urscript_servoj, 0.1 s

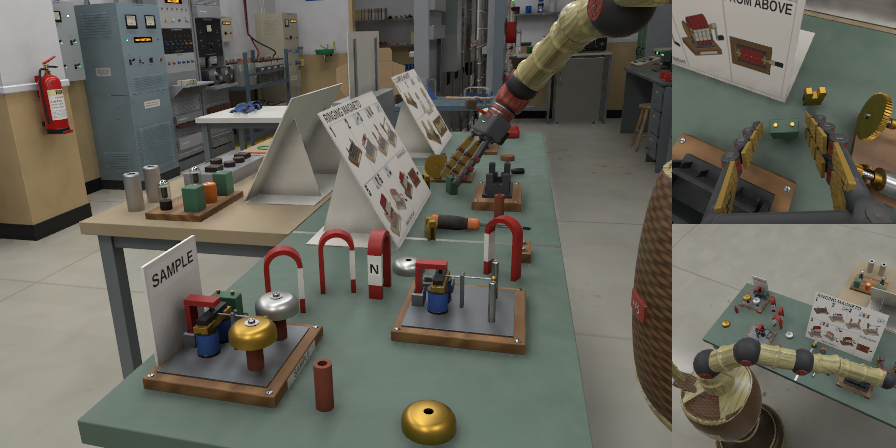R joints 70 61 39 19 42 67 72, 459 -696 46, 58 19 -79, 31 -95 0, 62. Torso joints 321. Base. Camera 444 798 400, 21 -93 -31, -98 -20 -5
servoj([1.2286, 1.0596, 0.6850, 0.3253, 0.7293, 1.1677, 1.2643])
rq_move(136)
set_torso([0.321])
set_base([0.000, 0.000, 0.0000])

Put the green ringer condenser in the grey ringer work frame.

servoj([1.2292, 1.0625, 0.6836, 0.3243, 0.7321, 1.1710, 1.2598])
rq_move(213)
set_base([0.000, 0.000, 0.0001])
